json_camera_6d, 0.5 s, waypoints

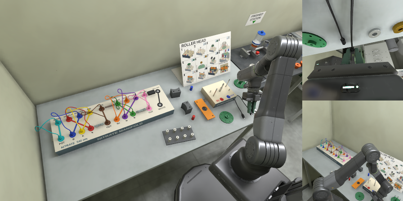R 626 67 1186, 2 97 25, 99 -5 14, 14. Base. Camera 1009, 5 -60 -80
{"arm": {"position": [0.626, 0.067, 1.186], "rotation": [-0.147, -0.244, 0.958, 0.989, -0.052, 0.139], "gripper": 0.014}, "base": [0.000, 0.000, 0.000]}

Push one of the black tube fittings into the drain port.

{"arm": {"position": [0.599, -0.040, 1.024], "rotation": [-0.554, -0.406, 0.727, 0.827, -0.164, 0.538], "gripper": 0.000}, "base": [0.000, 0.000, 0.000]}
